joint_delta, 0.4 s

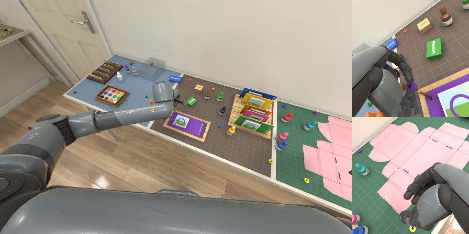R joints -47 25 50 129 55 -69 76, 251 -601 168, 58 37 -72, 10 -92 -39, 21, tips 17 28 124, 25 65 125, 6 66 125, -13 40 66. L joints 43 42 -66 108 22 -69 67, 568 44 89, 0 0 -100, -98 18 0, 5, tips 17 -30 107, 25 -59 109, 6 -44 65, -13 -41 59. Torso joints 698. Base. Head 4 56. Camera 121 5 641, 56 4 -83, 7 -100 0

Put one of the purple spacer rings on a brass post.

R500500500500500500500499t500500500i500500500r500500500 L493497496491491511501495t501497499i500504498m500500500r500500500
